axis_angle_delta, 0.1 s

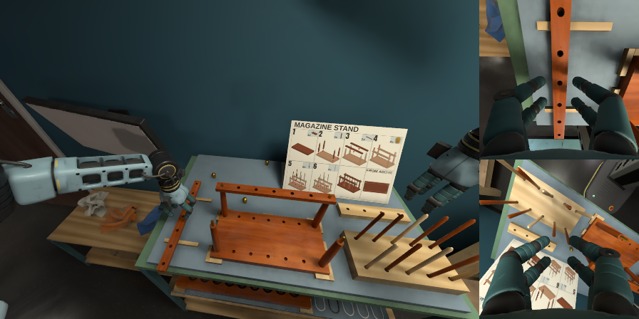R 431 -371 1086, 0 0 -100, -49 87 0, 27, tips 19 -21 131, 19 22 131, -19 21 131, -19 -21 131. L 461 265 864, -1 0 -100, 0 -100 0, 38, tips 19 27 131, 19 -27 131, -19 -27 131, -19 27 131. Base. Head 7 41. Camera 137 10 1415, 75 10 -66, 13 -99 0

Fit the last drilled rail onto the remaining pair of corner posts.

right position: 0.0 0.0 0.0; gripper: 2.7; thumb: 0.0 -0.1 0.0; index: 0.0 0.0 0.0; middle: 0.0 0.0 0.0; ring: 0.0 0.0 0.0
left position: 0.0 0.0 -0.7; rotation: -0.18 -0.98 -0.13 0.4; gripper: 3.8; thumb: 0.0 0.0 0.0; index: 0.0 0.0 0.0; middle: 0.0 0.1 0.0; ring: 0.0 -0.1 0.0
base: 0.0 0.0 0.0
